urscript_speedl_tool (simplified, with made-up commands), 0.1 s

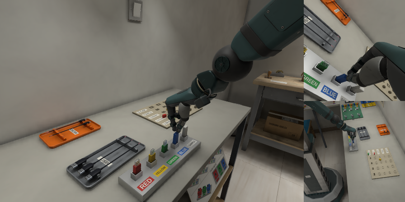R 85 244 445, 4 99 9, -70 -4 72, 0, tips 14 42 124, 18 52 126, 7 44 65. Base. Camera 328, 2 35 94, 100 -5 0

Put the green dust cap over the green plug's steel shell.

speedl(in_tool([-0.007, 0.014, -0.069, 0.00, 0.00, 0.00]), a=5)
rq_move(255)
set_thumb([0.001, -0.044, 0.001])
set_index([0.003, 0.049, 0.007])
set_middle([0.000, -0.004, 0.018])
set_base([0.000, 0.000, 0.00])
